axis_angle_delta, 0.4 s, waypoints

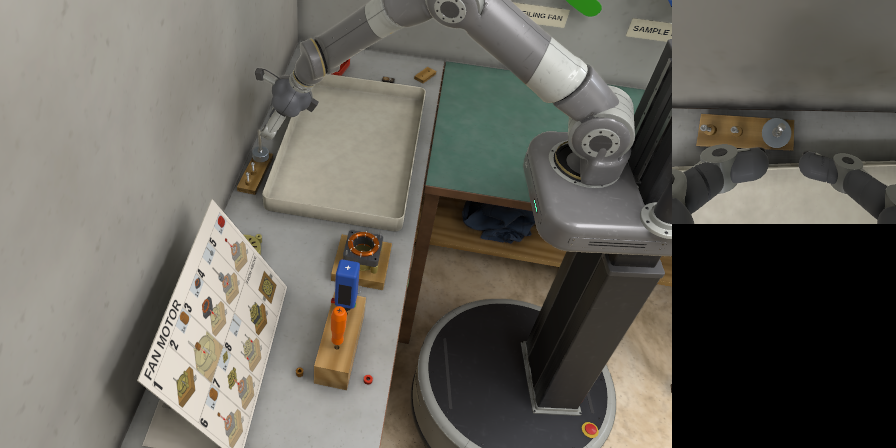R 755 -286 144, 46 -18 -87, -21 -97 8, 24, tips 0 -25 158, 30 125 157, 0 22 160, -30 123 159. Camera 572 1062 1255, 0 -67 -74, -100 -4 3

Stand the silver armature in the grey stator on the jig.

position: 3.2 -0.7 -8.1; gripper: 2.4; thumb: 0.0 0.0 0.0; index: 0.0 0.1 -0.1; middle: 0.0 0.0 0.0; ring: 0.0 0.2 -0.2
